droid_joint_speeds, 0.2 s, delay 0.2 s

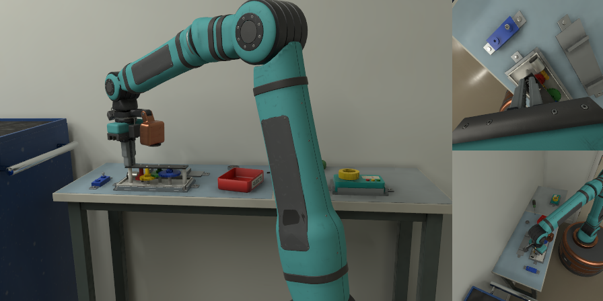R joints -51 8 99 0 73 169, 482 517 76, 0 -1 -100, 88 -47 0, 8. Camera -713 104 379, 97 10 -22, 10 -100 -2

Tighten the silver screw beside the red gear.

[0.00, 0.00, 0.00, 0.00, 0.00, -0.08, 0.79]
